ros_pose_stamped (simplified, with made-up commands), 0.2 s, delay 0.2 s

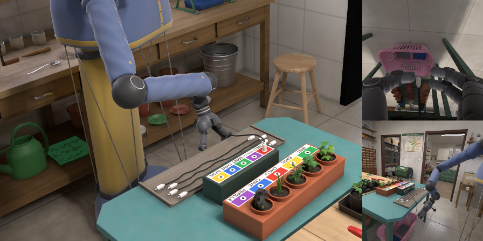R 565 -170 678, 42 -13 -90, 30 96 0, 30, tips 0 -27 158, 15 26 160, -15 26 160. Base. Camera 1500 -1843 1878, -49 73 -47, 85 52 -7
pose: {position: {x: 0.5649, y: -0.1700, z: 0.6779}, orientation: {x: 0.146, y: 0.964, z: -0.034, w: 0.222}}
gripper: {position: 0.0304}
thumb: {thumb_x: 0.0000, thumb_y: -0.0270, thumb_z: 0.1583}
index: {index_x: 0.0152, index_y: 0.0257, index_z: 0.1600}
middle: {middle_x: -0.0152, middle_y: 0.0259, middle_z: 0.1599}
base: {forward: 0.0000, left: 0.0000, turn_left: 0.000}

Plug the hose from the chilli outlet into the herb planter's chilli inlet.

pose: {position: {x: 0.5987, y: -0.1867, z: 0.6725}, orientation: {x: 0.132, y: 0.945, z: -0.042, w: 0.295}}
gripper: {position: 0.0305}
thumb: {thumb_x: 0.0000, thumb_y: -0.0271, thumb_z: 0.1582}
index: {index_x: 0.0152, index_y: 0.0261, index_z: 0.1599}
middle: {middle_x: -0.0152, middle_y: 0.0263, middle_z: 0.1598}
